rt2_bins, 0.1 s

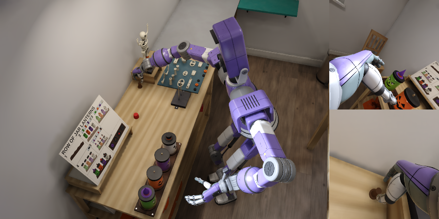R 516 -612 71, 0 0 -100, 68 -73 0, 26, tips 15 18 124, 15 76 125, 6 43 74, -10 40 66. L 376 363 216, 71 -60 -38, -64 -77 0, 96, tips 15 9 124, 21 -103 125, 4 -103 125, -12 -103 121. Base. Camera 560 935 1552, -9 -63 -77, -98 21 -6

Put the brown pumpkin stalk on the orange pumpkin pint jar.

0 127 128 126 128 128 128 203 128 128 128 128 128 128 128 128 128 128 128 128 128 128 128 128 128 128 0 128 128 128 128 128 128 128 128 128 128 128 128 128 128 128
